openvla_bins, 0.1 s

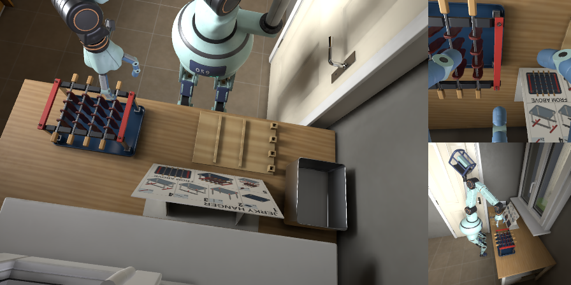R -280 -182 754, -4 34 94, 82 55 -16, 90, tips 0 -53 147, 46 26 146, -46 27 146. Base. Camera 993, 10 -30 -95

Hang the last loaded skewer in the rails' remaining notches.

done
